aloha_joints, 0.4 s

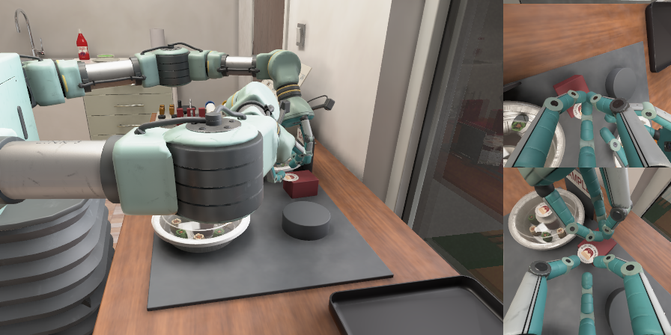R joints 93 24 -93 96 -127 58 -40, 620 30 99, 49 49 -72, 36 -86 -35, 23, tips 0 -21 146, 17 10 146, -17 9 146. L joints 95 16 -94 45 -84 85 -80, 686 58 101, 10 -52 -85, 14 -84 53, 0, tips 0 6 147, 7 -5 147, -7 -4 147. Torso joints 293. Base. Camera 331 -656 425, 27 87 -41, 96 -29 2
[1.652, 0.276, -1.634, 0.779, -1.473, 1.484, -1.397, 0.00, 0.000, 0.006, 0.147, 0.007, -0.005, 0.147, -0.007, -0.004, 0.147, 1.619, 0.427, -1.627, 1.683, -2.221, 1.007, -0.693, 0.16, 0.000, -0.021, 0.146, 0.017, 0.010, 0.146, -0.017, 0.009, 0.146, 0.293, 0.000, 0.000, 0.000]

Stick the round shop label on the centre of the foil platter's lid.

[1.652, 0.286, -1.633, 0.797, -1.474, 1.478, -1.387, 0.00, 0.000, 0.001, 0.145, 0.003, -0.002, 0.144, -0.002, -0.001, 0.144, 1.619, 0.428, -1.627, 1.683, -2.221, 1.008, -0.692, 0.18, 0.000, -0.021, 0.146, 0.018, 0.011, 0.146, -0.018, 0.010, 0.146, 0.293, 0.000, 0.000, 0.000]
